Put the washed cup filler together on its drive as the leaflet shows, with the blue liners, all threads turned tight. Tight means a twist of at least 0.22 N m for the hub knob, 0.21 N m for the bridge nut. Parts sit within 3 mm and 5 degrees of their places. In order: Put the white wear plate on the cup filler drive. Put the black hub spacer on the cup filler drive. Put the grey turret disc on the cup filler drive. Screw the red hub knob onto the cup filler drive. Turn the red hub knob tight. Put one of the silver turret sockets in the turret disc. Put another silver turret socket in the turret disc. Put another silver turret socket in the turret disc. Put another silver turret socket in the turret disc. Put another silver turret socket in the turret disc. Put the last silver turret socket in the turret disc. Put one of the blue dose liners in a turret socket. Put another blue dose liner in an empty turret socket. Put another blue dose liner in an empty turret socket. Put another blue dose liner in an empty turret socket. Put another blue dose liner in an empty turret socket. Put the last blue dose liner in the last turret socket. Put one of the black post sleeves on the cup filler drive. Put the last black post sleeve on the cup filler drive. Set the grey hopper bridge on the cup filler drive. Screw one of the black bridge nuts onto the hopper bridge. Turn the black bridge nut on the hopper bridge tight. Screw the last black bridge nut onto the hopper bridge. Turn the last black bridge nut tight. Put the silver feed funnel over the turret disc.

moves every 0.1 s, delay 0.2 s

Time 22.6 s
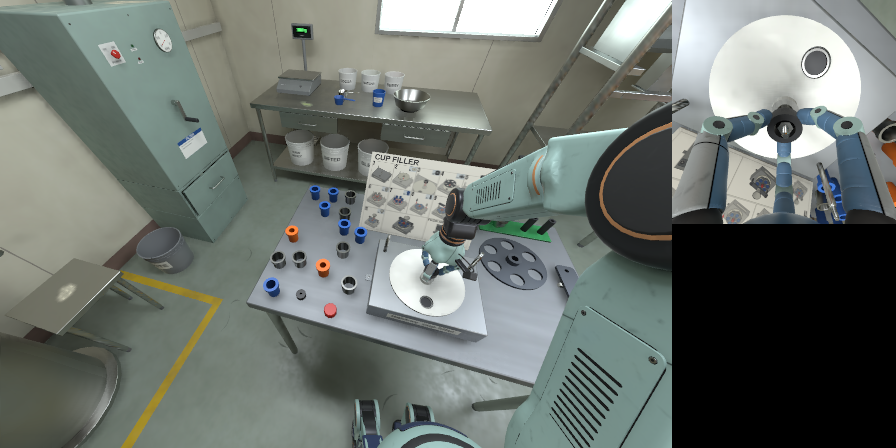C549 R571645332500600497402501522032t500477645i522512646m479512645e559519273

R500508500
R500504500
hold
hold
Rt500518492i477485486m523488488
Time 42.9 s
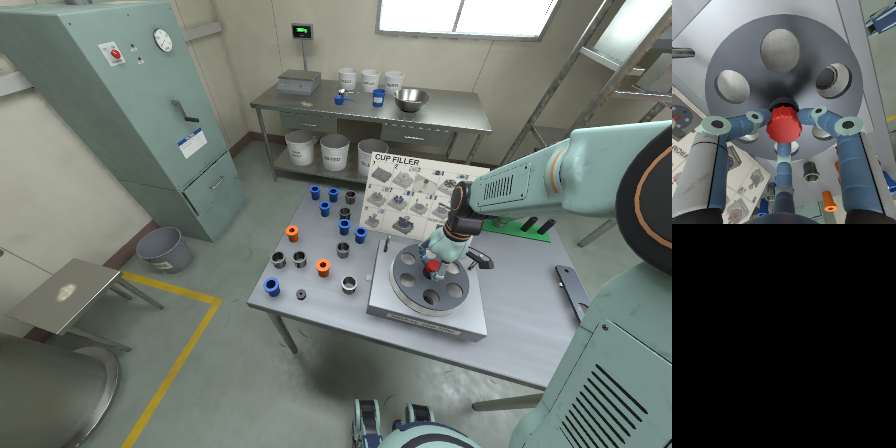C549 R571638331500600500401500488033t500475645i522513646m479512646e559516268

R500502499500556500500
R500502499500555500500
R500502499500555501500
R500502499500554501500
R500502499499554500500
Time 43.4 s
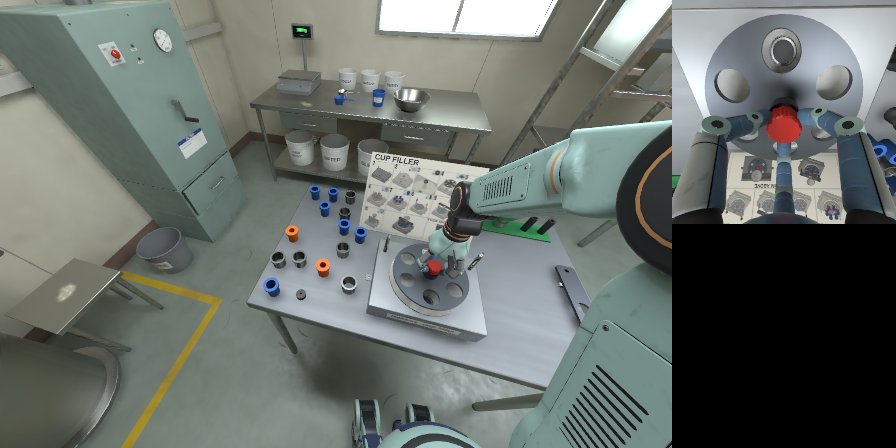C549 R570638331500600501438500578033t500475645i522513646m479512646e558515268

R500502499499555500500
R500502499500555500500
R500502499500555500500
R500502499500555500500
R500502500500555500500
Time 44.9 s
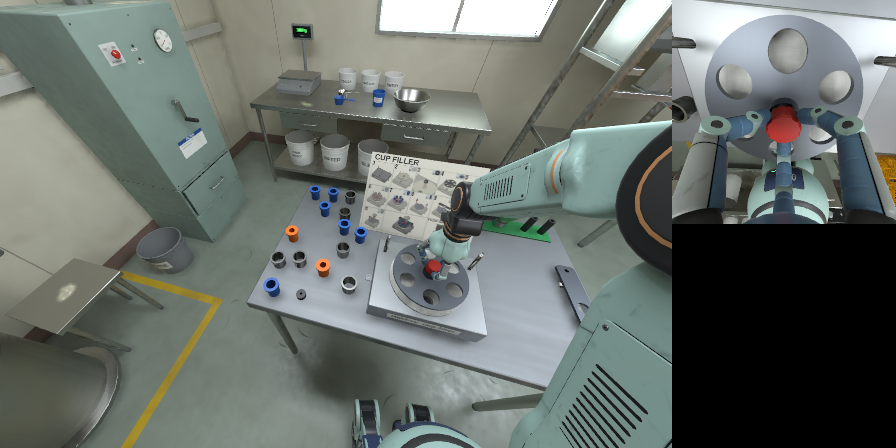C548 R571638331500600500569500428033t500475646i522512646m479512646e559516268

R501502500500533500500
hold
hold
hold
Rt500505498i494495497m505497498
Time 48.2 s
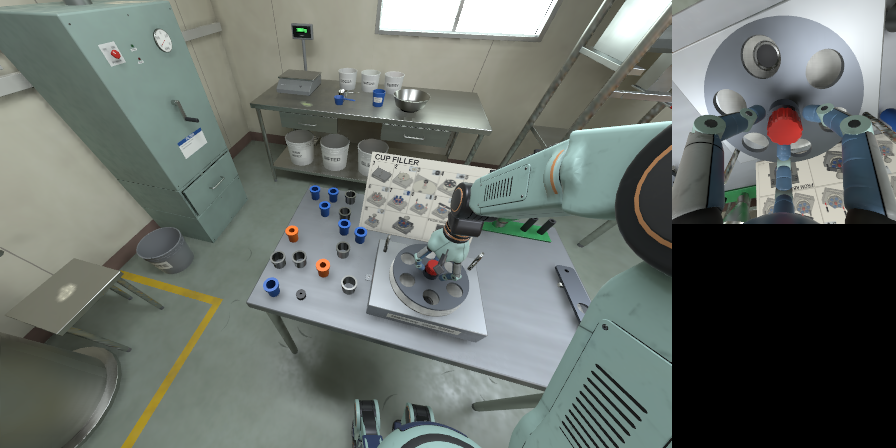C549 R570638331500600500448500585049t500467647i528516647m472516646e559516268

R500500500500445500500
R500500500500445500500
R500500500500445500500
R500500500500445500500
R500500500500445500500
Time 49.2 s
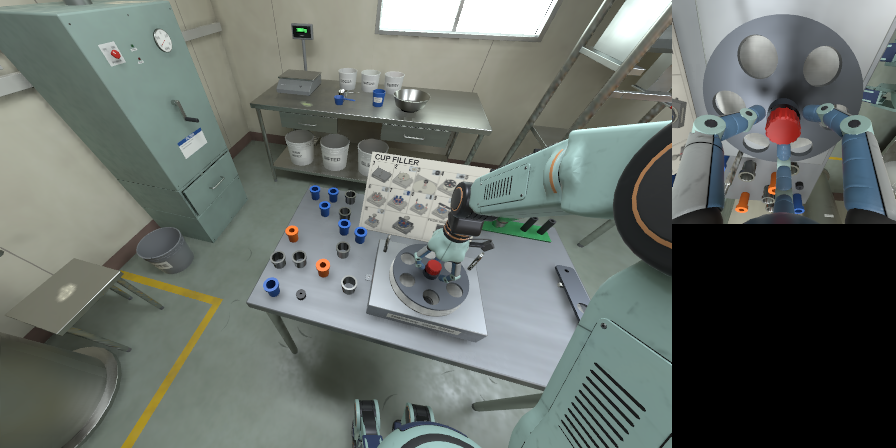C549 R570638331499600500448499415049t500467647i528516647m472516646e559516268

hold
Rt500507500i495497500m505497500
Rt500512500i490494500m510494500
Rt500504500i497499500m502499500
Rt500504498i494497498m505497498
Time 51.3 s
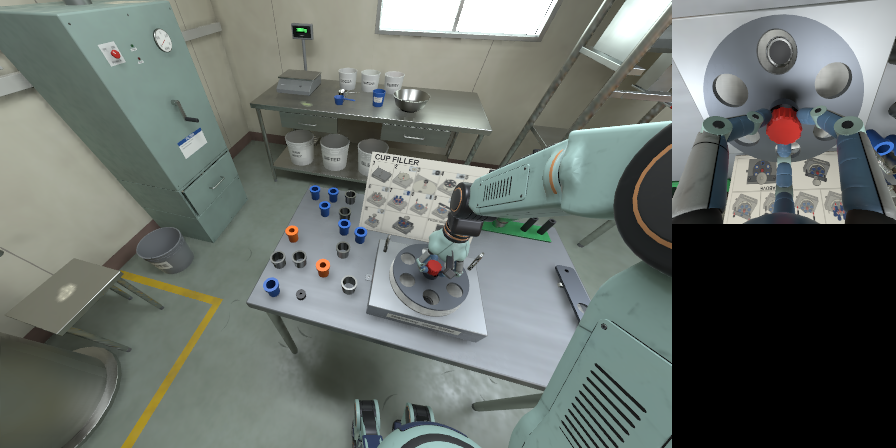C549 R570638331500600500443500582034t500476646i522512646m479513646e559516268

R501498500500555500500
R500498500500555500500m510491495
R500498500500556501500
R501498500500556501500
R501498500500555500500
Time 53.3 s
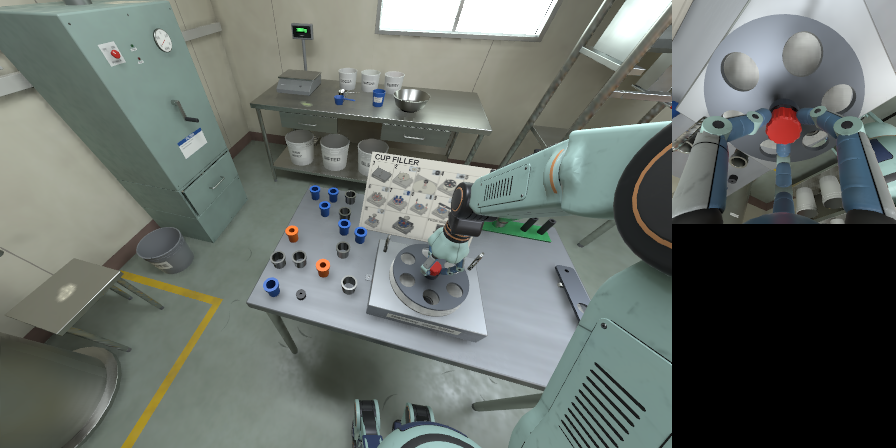C549 R571639331499600500503500400034t500475646i522512646m478512646e559516268

Rt500502499i497499499m503498499
R500498500t500499500i501500500m499500500
Rt500497500i503501500m497501500
Rt500495500i504502500m496502500
Rt500494500i505503500m495503500
Rt500496500i503502500m497503500
Ri502502500
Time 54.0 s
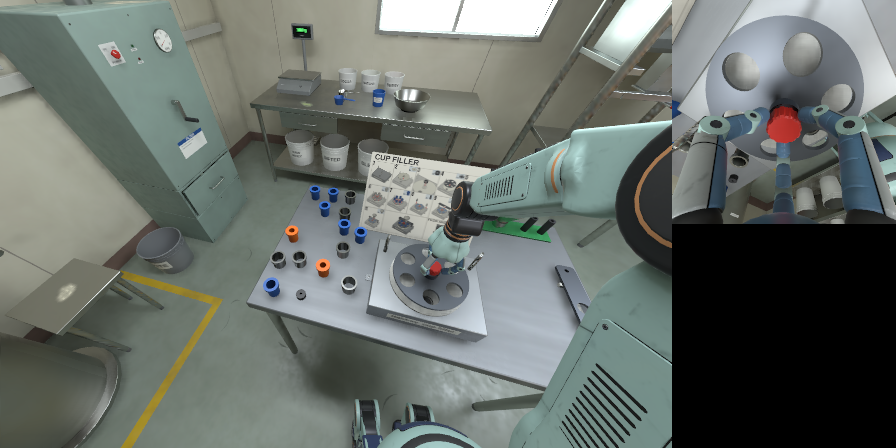C549 R571638331499600500503500400042t500471647i525514646m474514647e559516268

R500500500500496500500
R500500500500477500500
R500500500500456500500
R500500500500446500500
R500500500500445500500
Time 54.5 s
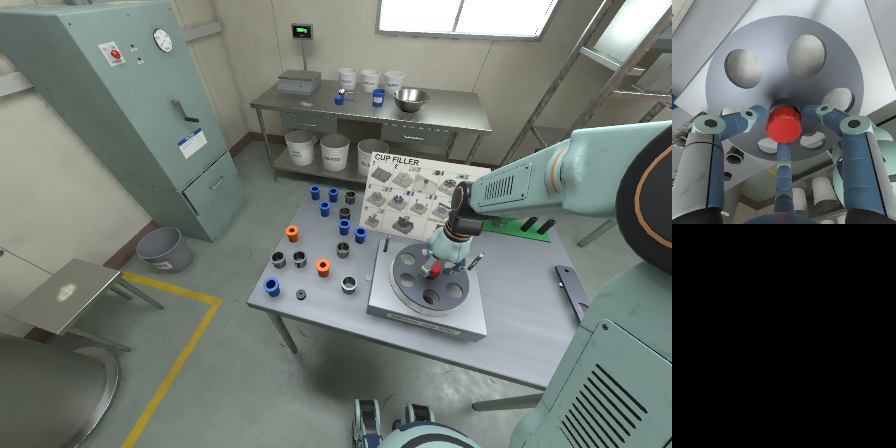C549 R571638331499600500518500402048t500468647i528516646m472516647e559516268

R500500500500445500500
R500500500500445500500
R500500500501445500500
R500500500501445500500
R500500500500445500500
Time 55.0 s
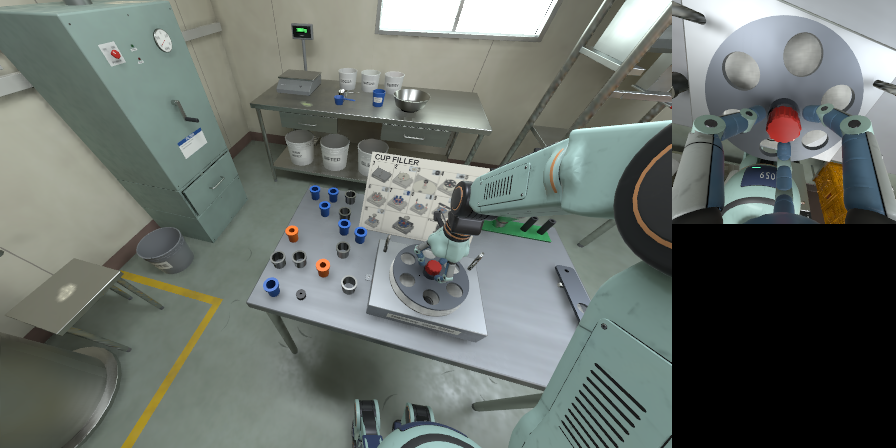C549 R571638331500600500593500464049t500468647i528516646m472516647e559516268

R500500500500445500500
R500500500500445500500
R500500500500445500500
R500500500500445500500
R500500500500445500500
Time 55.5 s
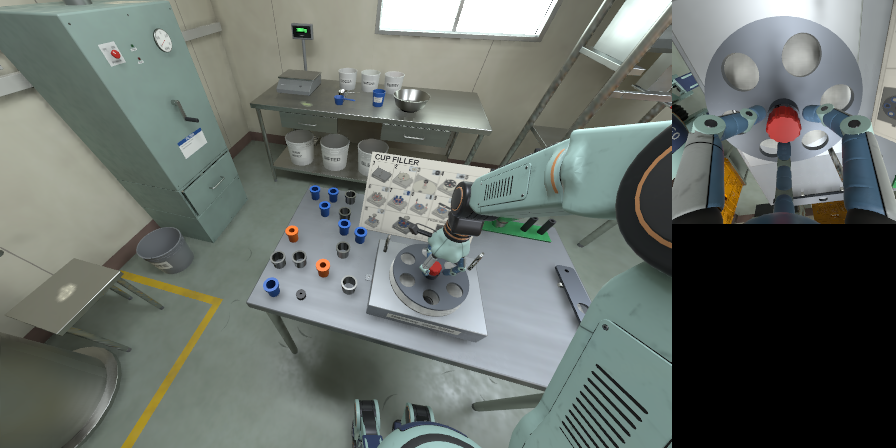C549 R570638331500600500572500569049t500468647i528516646m472516647e559516268

R500500500500445500500
R500500500500445500500
R500500500500444500500
R500500500500444500500
R500500500500445500500
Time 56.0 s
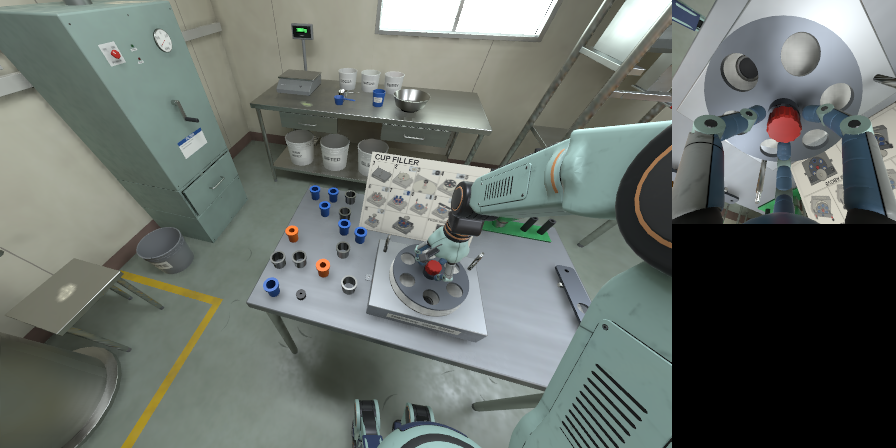C549 R571638331499600500488500599049t500468647i528516646m472516647e559516268

R500500500500445499500
R500500500500445499500
R500500500500445500500
R500500500500445500500
R500500500500445500500
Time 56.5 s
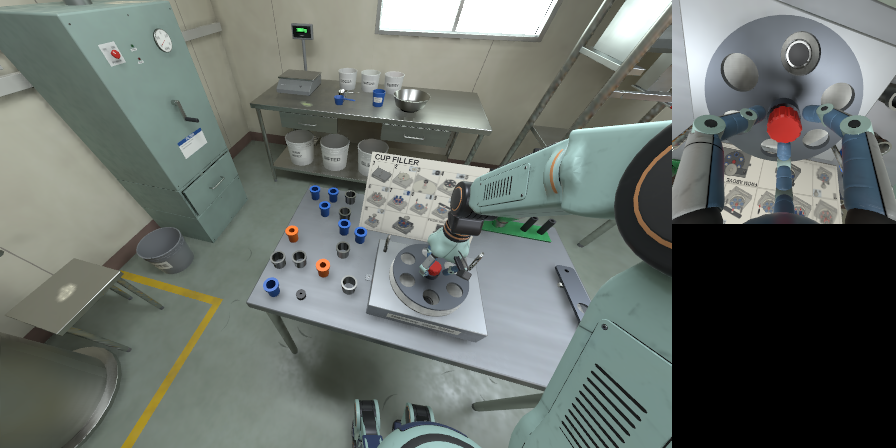C549 R571638331500600500408500539049t500468647i528516646m472516647e559516268

R500500500500444500500
R500500500500445500500
R500500500500445500500
R500500500500449500500
R500500500500469500500
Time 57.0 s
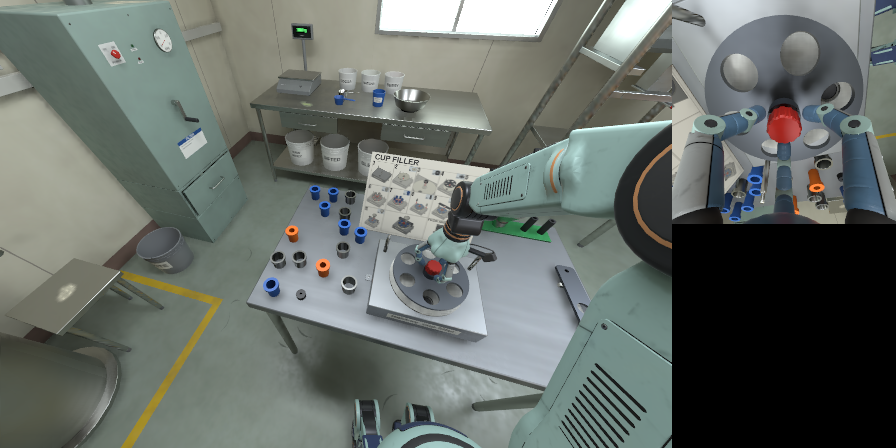C549 R570638331500600500426500433049t500468647i528516646m472516647e559516268

R500500500500489500500
hold
hold
Rt500506500i495497500m505497500
Rt500512500i490494500m510494500
Rt500506500i495497500m505497500
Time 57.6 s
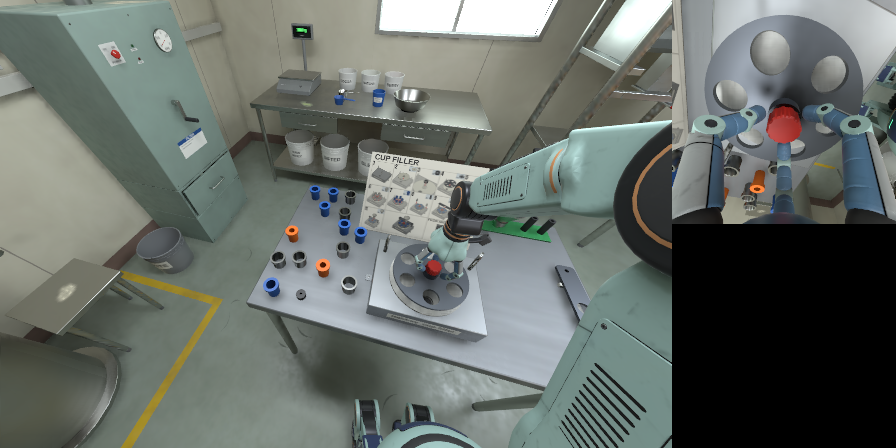C549 R571638331500600500457500410048t500468647i528516646m472516647e559516268

Rt500503499i495497498m506497498
Rt500506497i492495496m510494495
hold
R501499500500503500500t500507497
R501499500500523500500
R500499500500544500500i492496497m509494496
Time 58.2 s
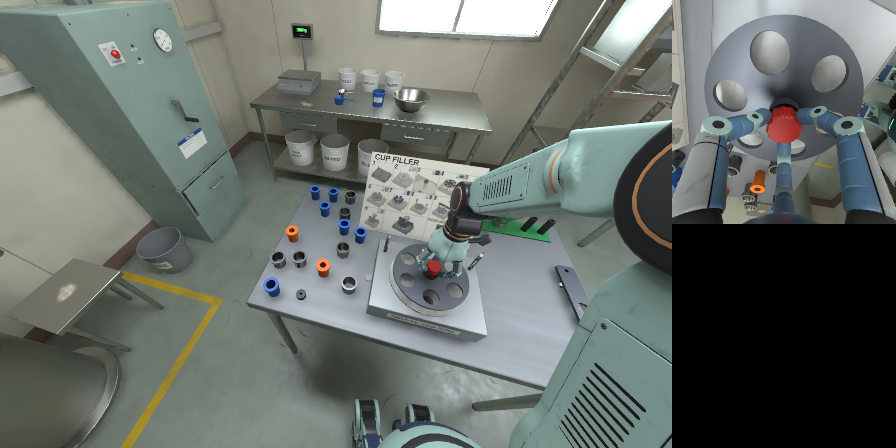C549 R570638331500600500456500410034t500475646i522512646m478513646e559516268

R500499500500554500500t500508497i490495496m511492495
R500499500500555500500i489495495m512491494
R500499500500555500500t500509496i488494495
R500499500500555500500
R501499500500555500500
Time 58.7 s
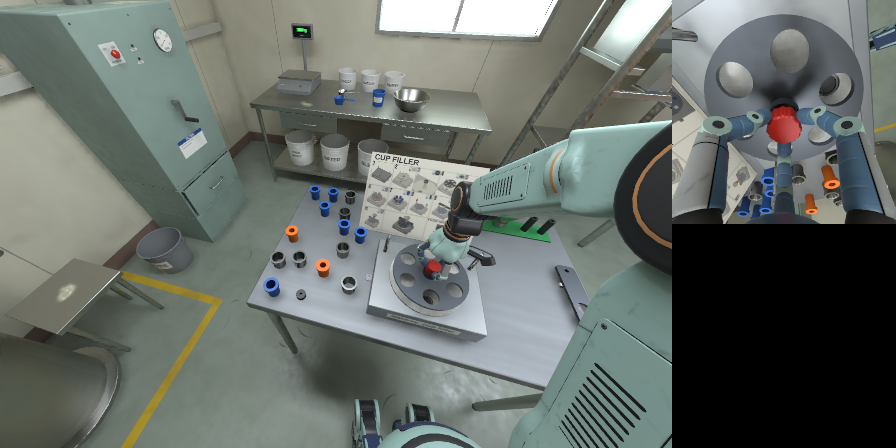C549 R570638331500600500404500473034t500475646i522512646m478513646e559516268

R501499500500555500500
R500499500500555500500
R500499500500556500500
R500499500500556500500
R500499500500555500500
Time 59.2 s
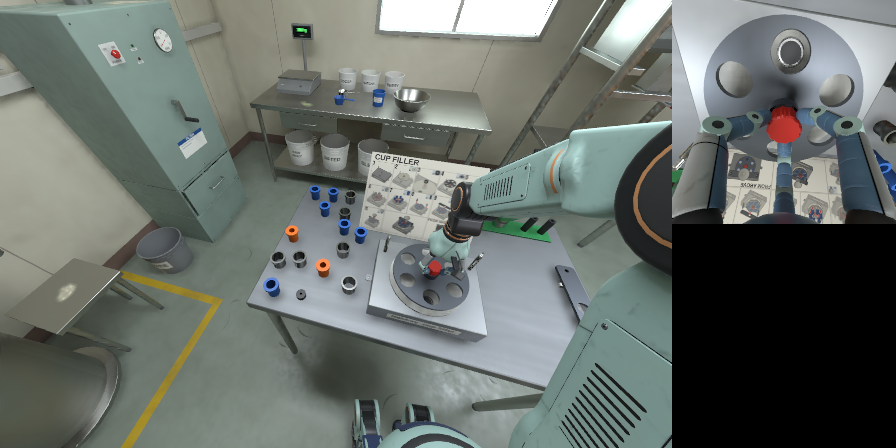C549 R571638331500600500428500569034t500475646i522512646m478513646e559516268

R501499500500556500500
R501499500500556500500
R500499500500555500500
R500499500500555500500i487496495m511491494
R500499500500556500500
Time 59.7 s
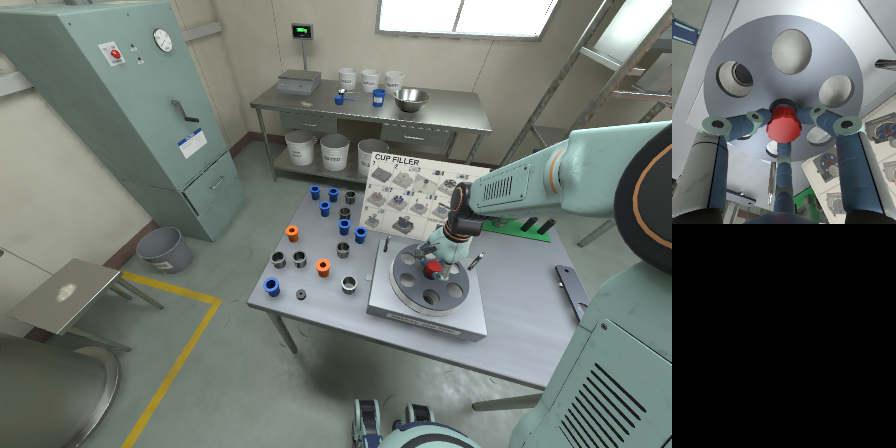C549 R571638331500600500522500597034t500475646i522512646m478513646e559516268

R500498500500556500500
R501498500500555500500
R501499499500555500500
R500499499500556500500
R500498500500556500500
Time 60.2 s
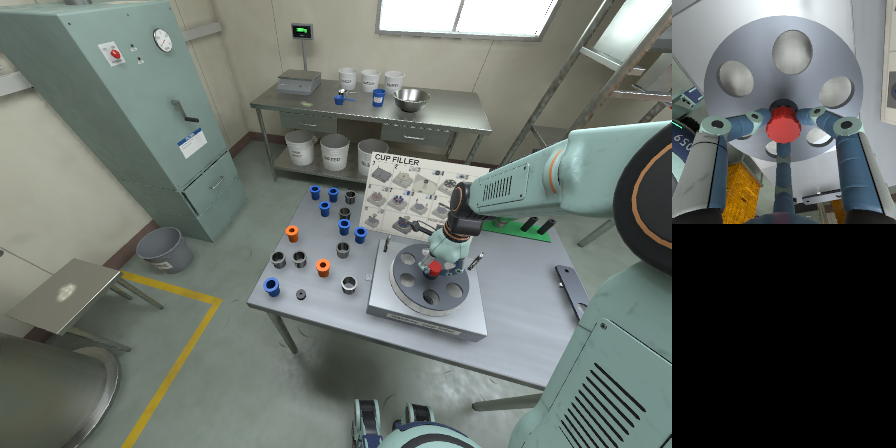C549 R571638331500600500595500531034t500475646i521512646m478512646e559516268

R500498500500555500500
R500498500500555500500
R500498500500556500500i489495495
R500498500500556500500
R500498500500556500500
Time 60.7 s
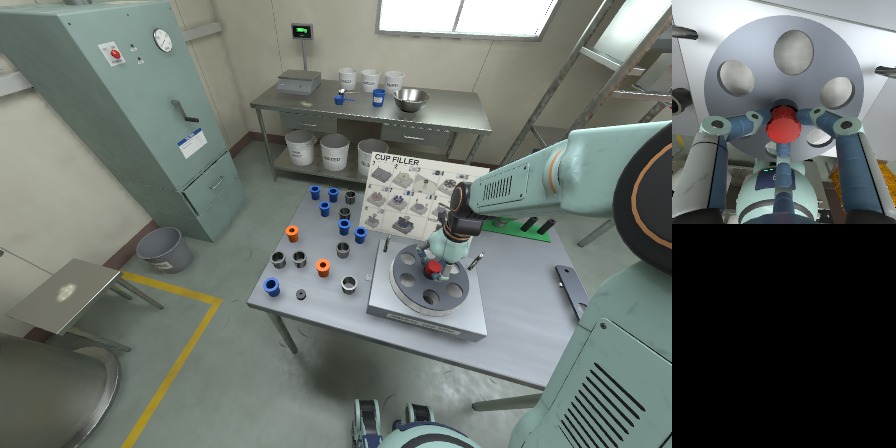C549 R571638331500600500568500426034t500475646i521512646m477512646e559516268

R500498500500551500500
R500498500500532500500
R500498500500512500500
Rt500508497i492496496m510492495
Rt500506498i494497498m508493497
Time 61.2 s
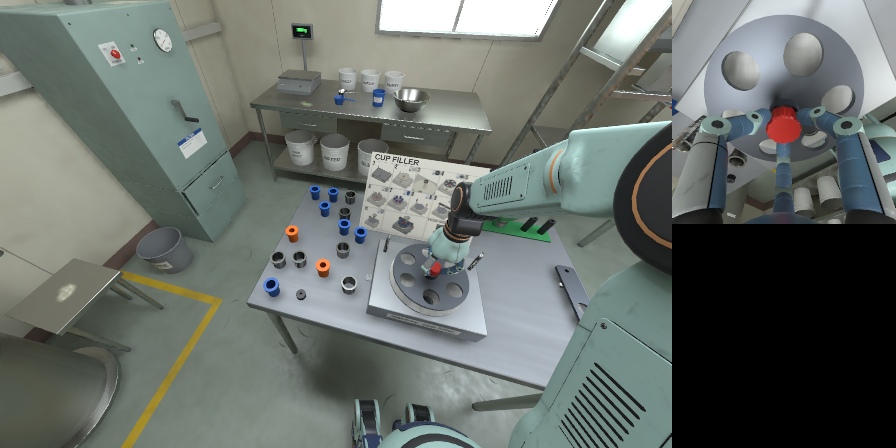C549 R571638331500600500503500400034t500475646i521512646m477512646e559516268

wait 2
R500498500
R500497500
hold
Rt500507498i493496497m509493496
Rt500508497i491495496m511492495
Rt500509496i490494495m512492494
Rt500505498i495497498m506496497
Rt500499500i501500500m499500500
Rt500497500i502501500m498501500
Rt500496500i504502500m496502500
Rt500494500i505503500m495503500
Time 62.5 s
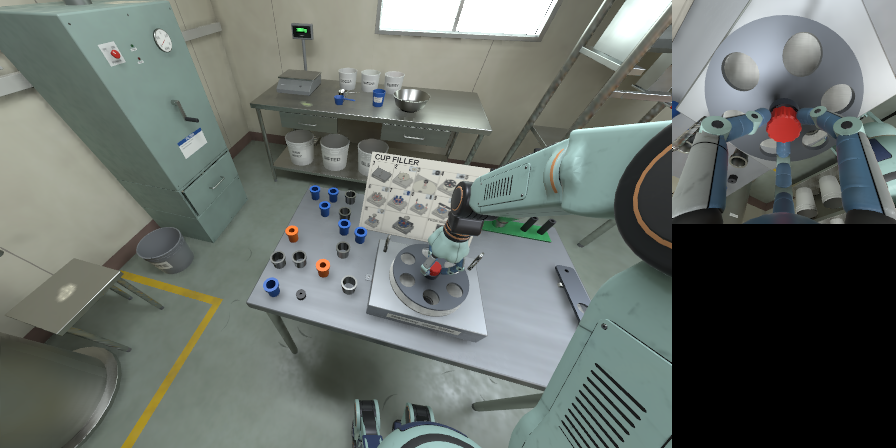C549 R571638331500600500504500400038t500473646i523513646m475513647e559516268

Rt500496500m497503500
hold
hold
R500500500500488500500
R500500500500466500500
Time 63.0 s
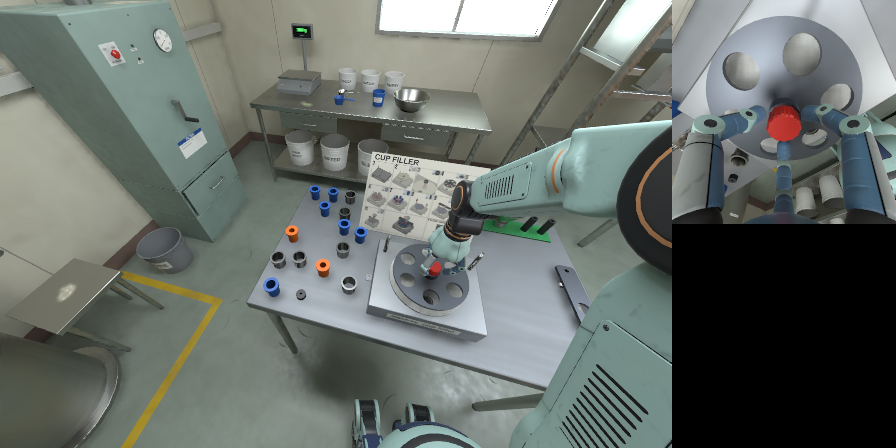C549 R571638331500600500504500400048t500468646i528516646m472516647e559516268

R500500500500450500500
R500500500500445500500
R500500500500445500500
R500500500500446500500
R500500500500445500500
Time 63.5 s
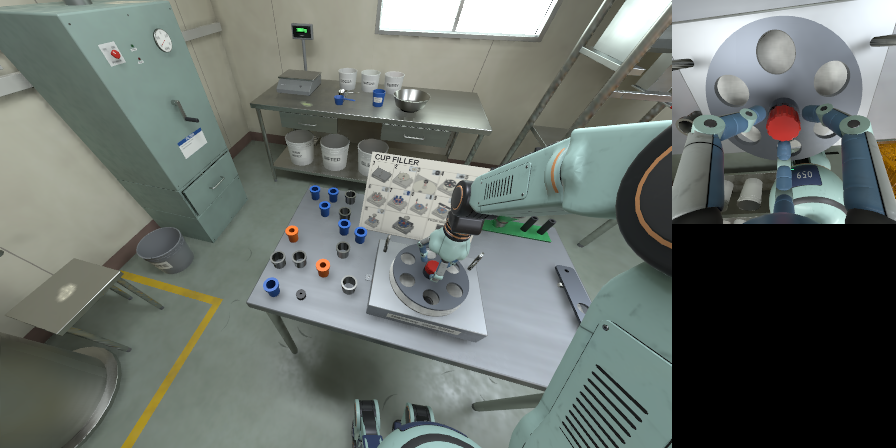C549 R571638331500600500571500429048t500468646i528516646m472516647e559516268

R500500500500444500500
R501500500500445501500
R501500500500445501500
R500500500500444500500
R499500500500444500500
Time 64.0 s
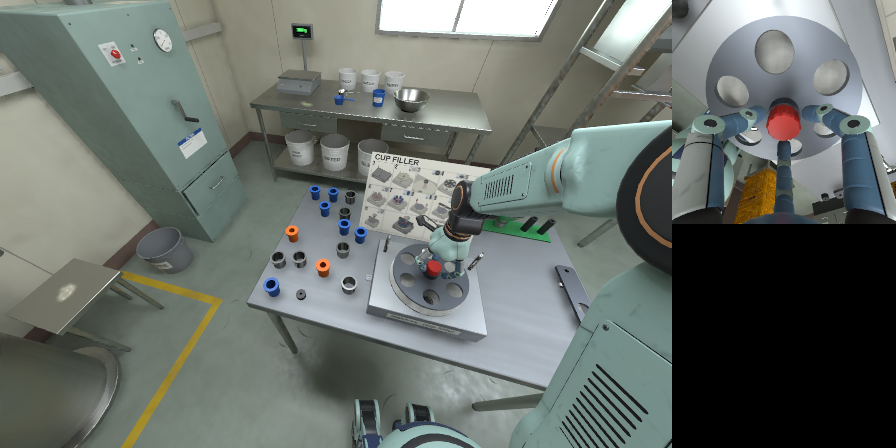C549 R571638331500600500597500524048t500468646i528516646m472516647e559516268

R500500500500445500500
R500500500500445500500
R500500500500444500500
R500500500500445500500
R500500500500445500500
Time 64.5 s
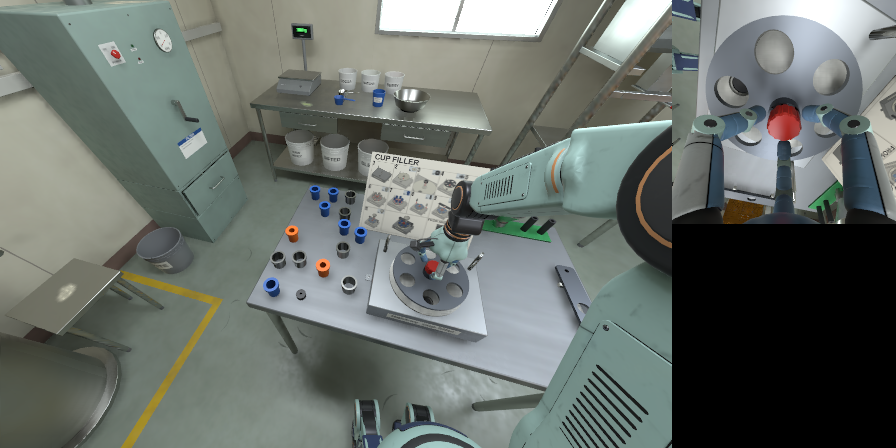C549 R571638331500600500518500598048t500468646i528516646m472516647e559516268

R500500500500445500500
R500500500500445500500
R500500500500445500500
R500500500500445500500
R500500500500445500500
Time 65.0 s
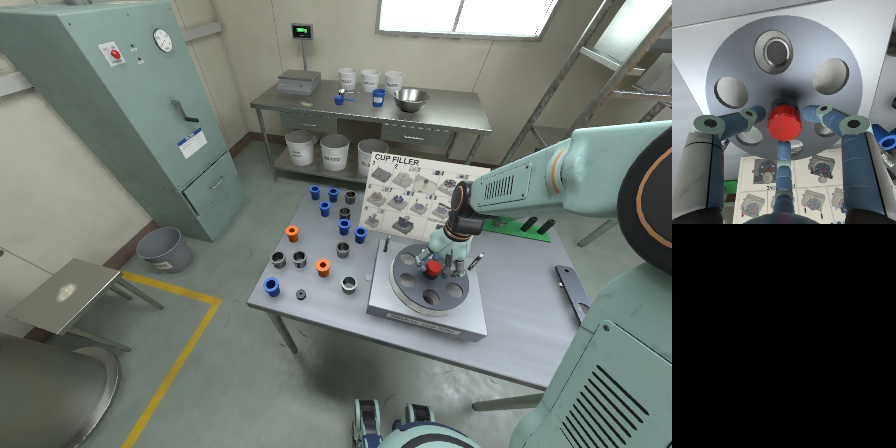C549 R571638331500600500425500566048t500468646i528516646m472516647e559515268

R500500500500444500500
R500500500500445500500
R500500500500445500500
R500500500500445500500
R500500500500445500500
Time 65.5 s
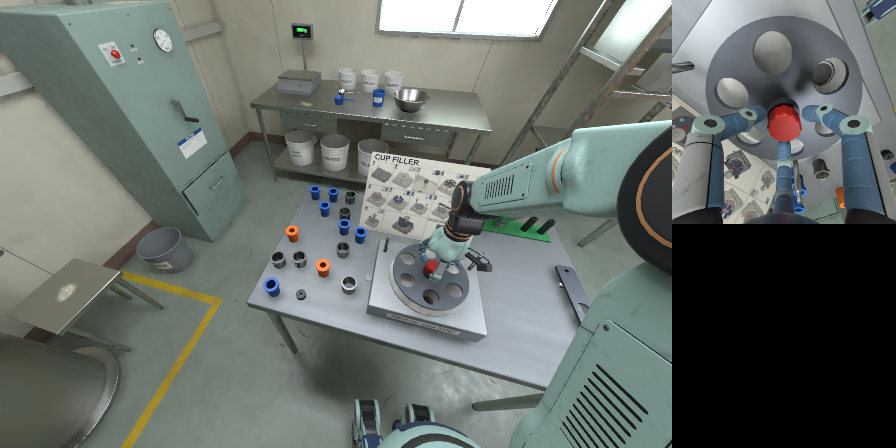C549 R571638331500600500402500478048t500468646i528516646m472516647e559516268

R500500500501445500500
R500500500501457500500
R500500500500479500500
hold
hold
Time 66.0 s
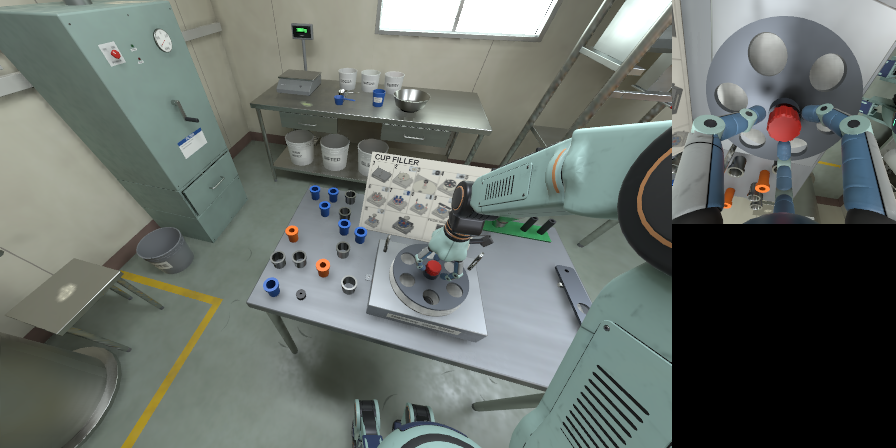C549 R571638331500600500456500410048t500468646i528516646m472516647e559515268

hold
hold
R500501500
R500502500
hold
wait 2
